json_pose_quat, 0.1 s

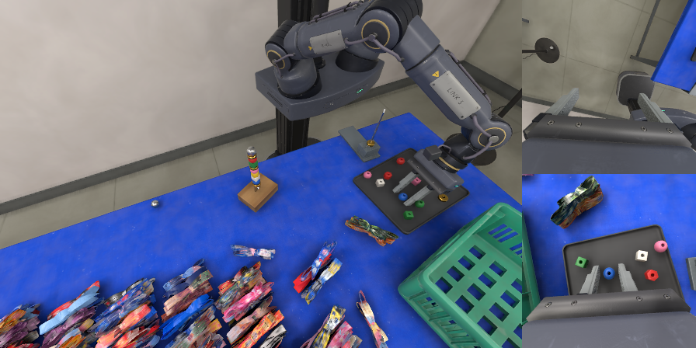R 583 -170 23, -9 -50 -86, -98 18 0, 34. L 406 400 323, 0 0 -100, 0 -100 0, 110. Base. Camera 698 -641 607, -54 25 -80, 51 86 -8
{"right": {"position": [0.583, -0.170, 0.023], "rotation": [0.202, 0.618, -0.742, 0.166], "gripper": 0.034}, "left": {"position": [0.406, 0.400, 0.323], "rotation": [0.001, 1.000, 0.000, -0.001], "gripper": 0.110}, "base": [0.000, 0.000, 0.000]}

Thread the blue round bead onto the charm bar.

{"right": {"position": [0.584, -0.171, 0.023], "gripper": 0.017}, "left": {"rotation": [0.000, 1.000, 0.000, -0.001]}}
